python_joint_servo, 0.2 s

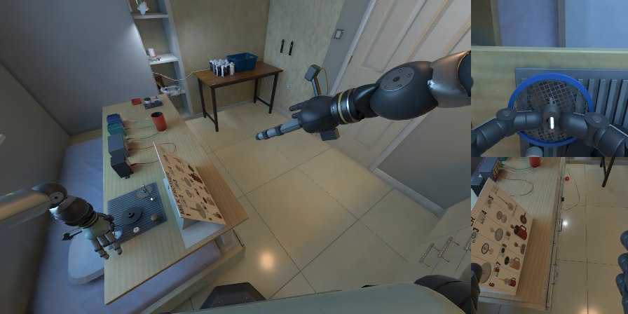R joints 116 72 -75 142 -68 3 -135, 480 -168 499, 64 44 -63, 57 -82 0, 126, tips 0 -75 145, 23 74 147, 0 74 147, -23 74 147. L joints 73 75 -102 97 -61 -8 -48, 420 482 38, 1 0 -100, 93 37 1, 12, tips 0 17 128, 23 -77 145, 0 -13 130, -23 -84 143. Torso joints 790. Base. Camera 134 -8 739, 70 -7 -71, -10 -99 0
right.servo_j([2.029, 1.250, -1.307, 2.477, -1.190, 0.050, -2.350])
right.gripper.move(0.126)
right.move_thumb(0.000, -0.075, 0.145)
right.move_index(0.023, 0.074, 0.147)
right.move_middle(0.000, 0.074, 0.147)
right.move_ring(-0.023, 0.074, 0.147)
left.servo_j([1.273, 1.313, -1.784, 1.694, -1.069, -0.142, -0.838])
left.gripper.move(0.012)
left.move_thumb(0.000, 0.017, 0.128)
left.move_index(0.023, -0.077, 0.145)
left.move_middle(0.000, -0.013, 0.130)
left.move_ring(-0.023, -0.084, 0.143)
torso.move(0.790)
base.move(0.000, 0.000, 0.000)

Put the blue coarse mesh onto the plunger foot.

left.servo_j([1.262, 1.307, -1.787, 1.683, -1.054, -0.144, -0.844])
left.gripper.move(0.000)
left.move_thumb(0.000, 0.012, 0.126)
left.move_middle(0.000, -0.006, 0.127)
left.move_ring(-0.023, -0.089, 0.140)
